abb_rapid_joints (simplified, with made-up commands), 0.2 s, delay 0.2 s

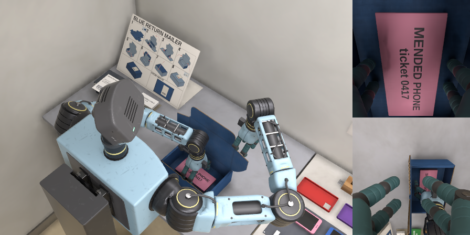R joints 79 50 -67 106 90 -101 -124, 463 -186 272, 1 10 -99, -100 2 0, 30, tips 19 -23 131, 19 23 131, -19 23 131, -19 -23 131. L joints 53 10 -85 87 54 -86 -105, 390 -32 19, 0 0 -100, 100 -2 0, 96, tips 19 56 131, 19 -56 131, -19 -56 131, -19 56 131. Torso joints 801. Base. Camera -309 -546 1410, 48 43 -77, 66 -75 0
T_ROB_R: MoveAbsJ [78.6,50.0,-66.9,106.3,90.0,-100.8,-124.0], v10, fine, tool0;
T_ROB_R: g_MoveTo 29.7;
T_ROB_R: Set_thumb [18.5,-23.0,131.2];
T_ROB_R: Set_index [18.6,22.9,131.0];
T_ROB_R: Set_middle [-18.6,22.9,131.3];
T_ROB_R: Set_ring [-18.6,-22.9,131.3];
T_ROB_L: MoveAbsJ [53.4,10.1,-85.0,86.7,53.9,-86.0,-105.0], v10, fine, tool0;
T_ROB_L: g_MoveTo 96.0;
T_ROB_L: Set_thumb [18.6,56.1,130.9];
T_ROB_L: Set_index [18.6,-56.1,131.0];
T_ROB_L: Set_middle [-18.6,-56.0,131.3];
T_ROB_L: Set_ring [-18.6,56.0,131.3];
Set_torso [801.1];
Set_base [0.0,0.0,0.0];

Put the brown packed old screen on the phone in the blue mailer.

T_ROB_R: g_MoveTo 29.2;
T_ROB_R: Set_thumb [18.5,-22.3,130.4];
T_ROB_R: Set_index [18.6,22.8,131.1];
T_ROB_R: Set_middle [-18.6,22.7,130.6];
T_ROB_R: Set_ring [-18.6,-22.7,130.6];
T_ROB_L: MoveAbsJ [55.2,11.0,-83.3,90.7,55.6,-89.5,-103.5], v80, fine, tool0;
T_ROB_L: g_MoveTo 96.2;
T_ROB_L: Set_index [18.6,-56.2,131.0];
T_ROB_L: Set_middle [-18.6,-56.1,131.3];
T_ROB_L: Set_ring [-18.6,55.9,131.3];
Set_base [0.2,0.1,0.0];
